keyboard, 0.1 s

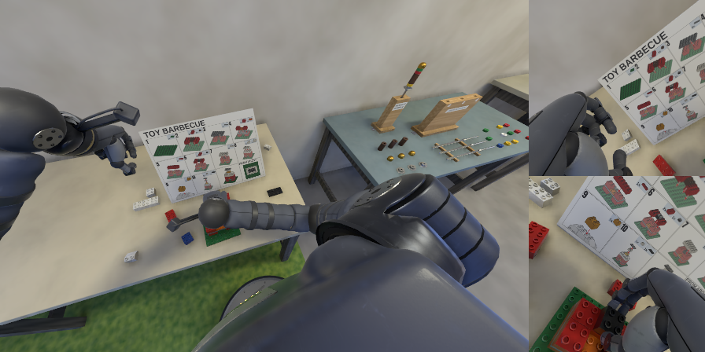R -176 587 276, -1 100 0, -37 0 93, 26, tips 15 26 124, 23 67 125, 5 67 125, -10 43 56, -22 42 51. L -314 323 280, 0 100 0, 37 0 -93, 12, tips 18 -28 106, 17 -66 108, 6 -44 74, -10 -40 66, -22 -39 59. Base. Head -37 53. Camera 663, 0 80 60, 100 0 0

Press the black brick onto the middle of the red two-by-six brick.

R> f2 x15
